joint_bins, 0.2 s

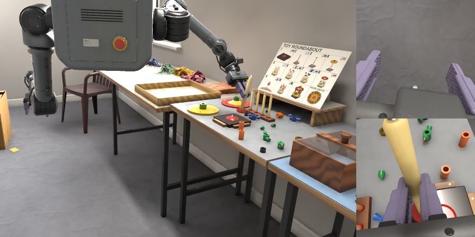R joints 104 -2 127 105 15 43 129, 232 -596 945, -70 -31 -64, -42 91 1, 16. L joints 7 4 23 93 4 -87 -28, 479 454 754, 21 11 -97, 1 -99 -11, 94. Torso joints 409. Base. Camera -1173 -177 1300, 94 -7 -32, -6 -100 4

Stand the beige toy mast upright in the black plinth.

118 110 136 124 119 152 141 0 128 128 128 128 128 128 128 255 128 128 128 128
